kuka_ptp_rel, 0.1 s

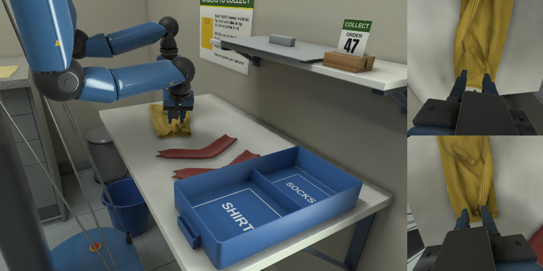R joints -14 -5 96 28 -78 -60, 414 -24 882, 10 50 -86, 95 -31 -6, 29. L joints -9 6 99 -1 -105 -100, 467 155 937, 0 1 -100, -94 33 1, 36. Torso joints 806. Base. Camera 73 -860 1257, 43 79 -44, 88 -47 1

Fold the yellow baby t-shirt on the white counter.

R: PTP_REL {A1 -0.74, A2 -0.48, A3 1.90, A4 -2.04, A5 -1.12, A6 1.55}
